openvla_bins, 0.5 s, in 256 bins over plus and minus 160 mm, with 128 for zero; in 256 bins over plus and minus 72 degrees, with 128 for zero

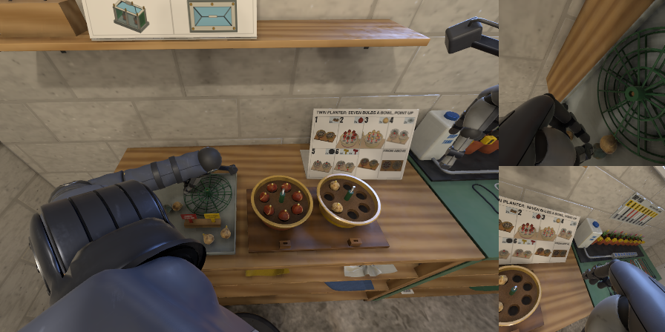R 364 -38 356, 0 68 73, 68 -54 50, 96, tips 15 -12 123, 21 106 124, 4 106 125, -13 107 122, -28 104 102. L -231 86 726, -45 81 37, 40 56 -73, 0, tips 15 -38 124, 17 -54 126, 6 -44 66, -10 -42 59, -22 -41 53. Base. Head 43 47. Camera 698, 0 -68 -74

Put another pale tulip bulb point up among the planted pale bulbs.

128 128 128 128 128 128 255 128 128 128 128 128 128 128 128 128 128 128 128 128 128 128 97 157 144 146 109 105 82 128 138 128 128 118 127 128 128 130 128 129 131 128 129 131 128 128 128 128 128
